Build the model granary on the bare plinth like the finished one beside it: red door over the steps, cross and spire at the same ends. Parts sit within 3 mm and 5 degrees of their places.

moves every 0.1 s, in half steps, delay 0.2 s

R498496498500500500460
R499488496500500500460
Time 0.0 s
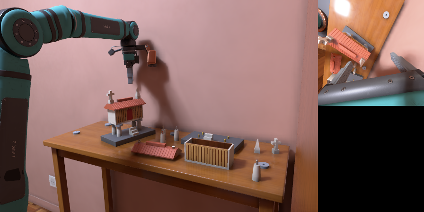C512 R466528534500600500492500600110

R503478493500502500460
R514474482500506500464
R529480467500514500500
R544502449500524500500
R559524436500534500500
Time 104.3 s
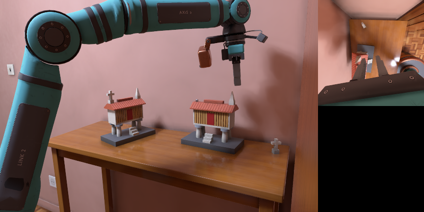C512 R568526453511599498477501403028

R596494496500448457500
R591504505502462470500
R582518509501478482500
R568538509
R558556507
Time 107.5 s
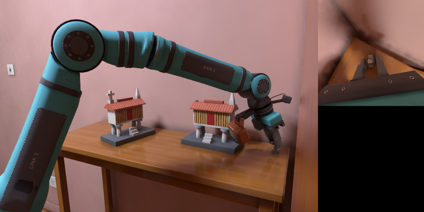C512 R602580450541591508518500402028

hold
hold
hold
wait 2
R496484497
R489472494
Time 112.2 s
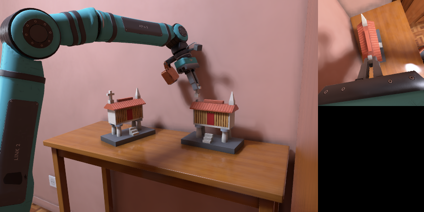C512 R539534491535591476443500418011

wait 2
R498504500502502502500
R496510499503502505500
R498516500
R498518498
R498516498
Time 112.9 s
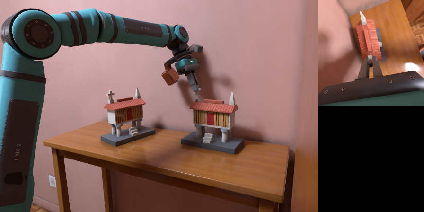C512 R538535491533591476442500419011

R498510498
R496504497
hold
hold
R498498498
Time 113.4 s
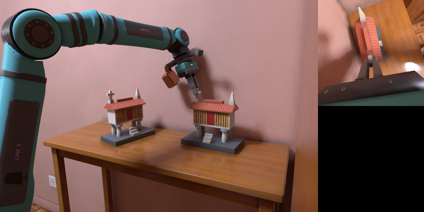C512 R538538491532592477442500419011

hold
R498498498500502500511
hold
hold
hold
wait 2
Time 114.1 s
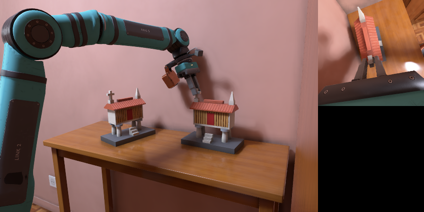C512 R538539491532592476441500419022

R498482498
R498466498500498500540
R496442497500500500540
R493426495500500500536
R481422484
R464428473
R447444459
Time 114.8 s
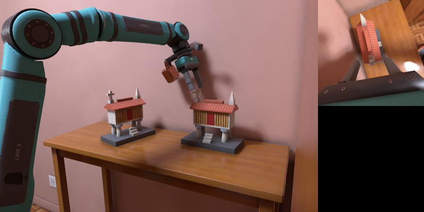C512 R538531491532592476441500419070

R438456452
R443474457
R457484467
R471492480
R482496486
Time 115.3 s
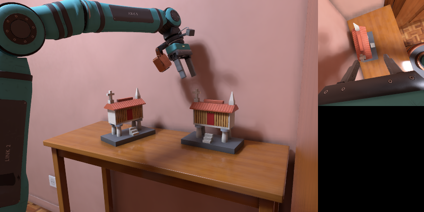C512 R528520483532592476441500419070

R490496490
R493496493
hold
hold
hold
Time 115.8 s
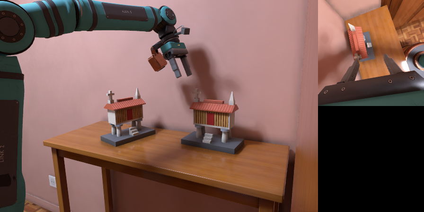C512 R525519480532592476441500419070

hold
hold
hold
hold
hold
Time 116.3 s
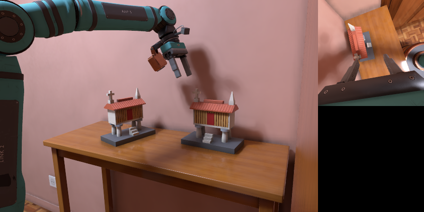C512 R524519480532592476441500419070

hold
hold
hold
hold
hold
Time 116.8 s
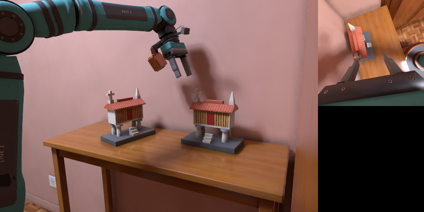C512 R524519480532592476441500419070

done
